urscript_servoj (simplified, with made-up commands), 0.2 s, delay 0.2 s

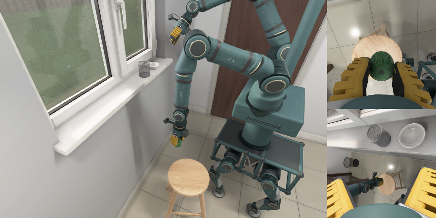R joints -29 35 0 87 11 35 -2, 591 138 1070, 29 58 -76, 43 -79 -44, 87. L joints 22 53 -20 117 -19 -2 -23, 393 379 610, 4 -1 -100, -18 -98 0, 36. Torso joints 11. Camera 62 1020 1336, 45 -68 -58, -83 -55 0
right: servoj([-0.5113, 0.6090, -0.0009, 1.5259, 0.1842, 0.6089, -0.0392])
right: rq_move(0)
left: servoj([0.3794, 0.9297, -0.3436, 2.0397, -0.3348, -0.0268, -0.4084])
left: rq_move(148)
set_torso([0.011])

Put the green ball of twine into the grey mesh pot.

left: servoj([0.2653, 0.7384, -0.3145, 2.0275, -0.3376, 0.2121, -0.4133])
left: rq_move(167)
